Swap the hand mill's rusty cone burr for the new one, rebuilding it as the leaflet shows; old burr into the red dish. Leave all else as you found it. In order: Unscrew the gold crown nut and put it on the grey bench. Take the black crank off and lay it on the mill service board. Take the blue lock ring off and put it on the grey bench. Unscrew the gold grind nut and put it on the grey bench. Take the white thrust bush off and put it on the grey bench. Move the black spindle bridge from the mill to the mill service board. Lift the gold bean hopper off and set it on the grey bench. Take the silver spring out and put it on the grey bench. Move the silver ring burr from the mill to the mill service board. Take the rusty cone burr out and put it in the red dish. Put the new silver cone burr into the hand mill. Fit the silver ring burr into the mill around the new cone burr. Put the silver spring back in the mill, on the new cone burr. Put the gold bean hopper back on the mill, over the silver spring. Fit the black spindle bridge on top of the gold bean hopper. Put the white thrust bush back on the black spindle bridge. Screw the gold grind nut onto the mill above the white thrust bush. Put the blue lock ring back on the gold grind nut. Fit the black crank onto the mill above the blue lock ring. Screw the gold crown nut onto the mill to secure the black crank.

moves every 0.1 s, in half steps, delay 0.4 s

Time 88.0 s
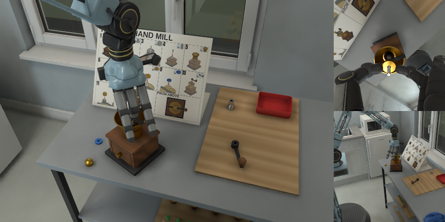C541 R469644419500600500528501404028t500473658i530619662m500524660r470624657e411509343

R500500500i500499500r500493506
R500500500499494498500i500498502m500495498r500494505
R500500500499464498500t500504498i500499501m500494498r500492506
R500500500500426500500t500505498i500499500m500493498r500492506
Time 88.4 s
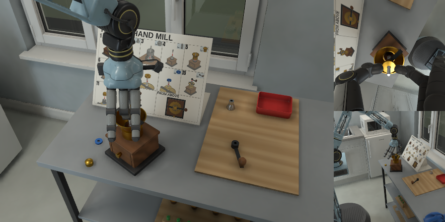C541 R469644419500600501498501400026t500473658i530620661m500523660r470623658e407511345

R503500500500404500500t500504498i500498501m500494498r500492505
R503500500500398500500r500493505
R501500502500398500500i500494504m500494498r500495503
R501500502500398500500t500505498i500493505m500493497r500495503
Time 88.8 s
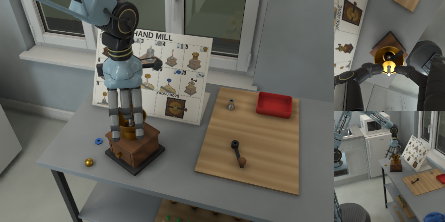C541 R469644419500600500514500401026t500474658i530616665m500522660r470615665e407510345

R501500502500398500500
R501500502500398500500t500506497i500494503m500491496r500495503
R500500503501398502500t500507497i500496502m500490496r500494503
R500500503501398502500i500496502r500494503
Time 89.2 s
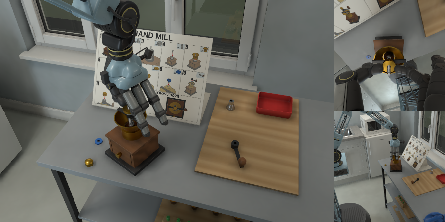C541 R470644419500600500575500434025t500474658i530611668m500522660r470607670e415508341

R500500503500400500500i500494503r500495502
R498500501500400500500i500494503r500496502
R498500501500398500500
R498500501500398500500i500495502r500497501
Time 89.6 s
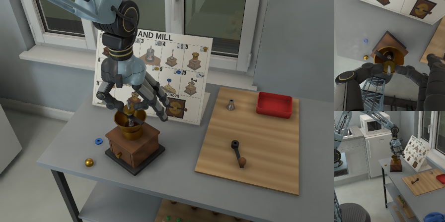C541 R470644419500600500600500500025t500474658i530604672m500522660r470601674e422506338

R498500501500398500500
R498500501500398500500
R498500501500398500500
R499500498500400500500
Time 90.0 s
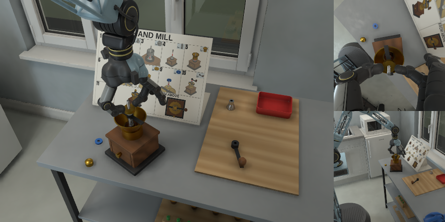C541 R469644419500600500576500565025t500474658i530598675m500522660r470596676e429505336

R499500498500400500500
R499500498500398500500
R499500498500398500500
R499500498500398500500
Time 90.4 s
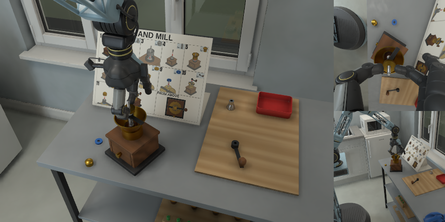C541 R469644420500600500514500599025t500474658i530595676m500522660r470594676e436505333

R499500498500400500500
R499500498500400500500
R499500498500398500500
R499500498500398500500e526504491
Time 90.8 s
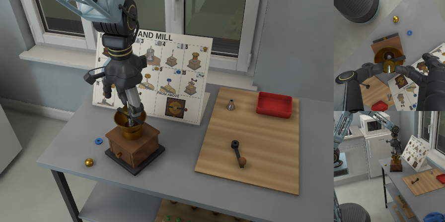C541 R469644419500600500446500584025t500474658i530595676m500522660r470594676e442505331

R500500497500398500500
R500500497499400498500
R502500499499400498500
R502500499500398500500
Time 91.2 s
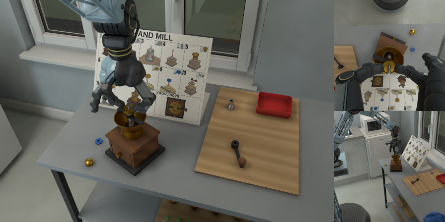C541 R469644419500600500404500529025t500474658i530595676m500522660r470594676e449506328

R502500499500398500500
R502500499500416500500
R502500499500454500500
hold
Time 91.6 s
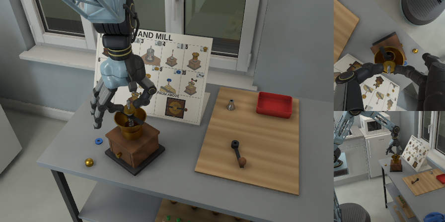C541 R469644419500600500408500460025t500474658i530595676m500522660r470594676e454507327

hold
hold
hold
hold
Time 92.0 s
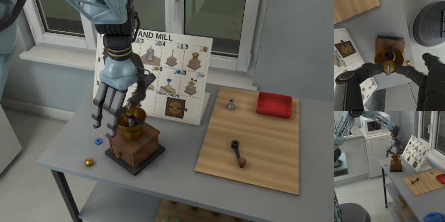C541 R469644419500600500438500422025t500474658i530595676m500522660r470594676e461508325

R500498500
R500496500
R502492499
R502488499
R502482499
R500468500
R500456500
